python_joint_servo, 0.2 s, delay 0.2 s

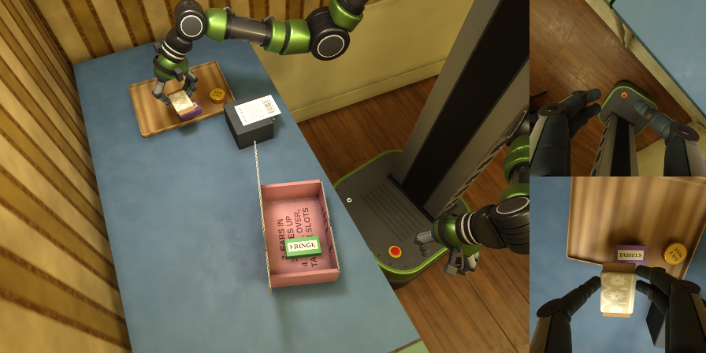R joints 25 22 89 15 -72 148, 623 -460 123, 4 -12 -99, -100 -9 -3, 45, tips 0 -31 145, 12 33 146, -12 31 146. L joints 22 -14 129 37 -107 110, 360 276 101, -4 8 -100, 46 -88 -9, 46, tips 0 32 145, 12 -31 147, -12 -31 147. Torso joints 606. Base. Camera 814 317 921, -26 -45 -86, -83 55 -3
right.servo_j([0.440, 0.390, 1.551, 0.269, -1.253, 2.577])
right.gripper.move(0.045)
right.move_thumb(0.000, -0.031, 0.145)
right.move_index(0.012, 0.033, 0.146)
right.move_middle(-0.012, 0.031, 0.146)
left.servo_j([0.380, -0.238, 2.258, 0.643, -1.874, 1.918])
left.gripper.move(0.046)
left.move_thumb(0.000, 0.032, 0.145)
left.move_index(0.012, -0.031, 0.147)
left.move_middle(-0.012, -0.031, 0.147)
torso.move(0.606)
base.move(0.000, 0.000, 0.000)

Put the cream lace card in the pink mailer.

right.servo_j([0.357, 0.207, 1.811, 0.419, -1.404, 2.372])
right.gripper.move(0.030)
right.move_thumb(0.000, -0.021, 0.143)
right.move_index(0.012, 0.024, 0.145)
right.move_middle(-0.012, 0.023, 0.145)
left.move_thumb(0.000, 0.032, 0.146)
